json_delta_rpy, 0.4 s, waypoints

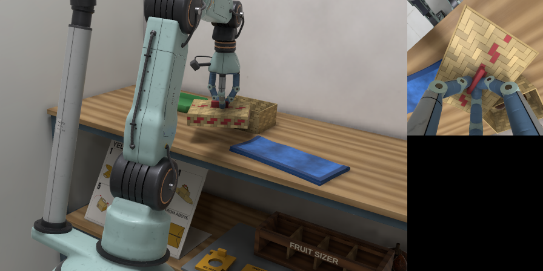R 408 78 112, 0 -2 -100, 90 44 0, 3, tips 0 -14 146, 7 5 144, -4 5 145. Base. Camera -813 -689 536, 78 53 -34, 57 -82 4

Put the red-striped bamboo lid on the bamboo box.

{"arm": {"position": {"x": 0.0, "y": 0.0, "z": 21.3}, "rotation": {"roll": 0.9, "pitch": 0.2, "yaw": 0.0}, "grip": 0.00, "thumb": {"thumb_x": 0.0, "thumb_y": 15.2, "thumb_z": -7.6}, "index": {"index_x": -12.6, "index_y": -8.8, "index_z": -8.5}, "middle": {"middle_x": 13.6, "middle_y": -12.0, "middle_z": -11.0}}, "base": {"forward": 0.1, "left": 0.2, "turn_left": 0.0}}
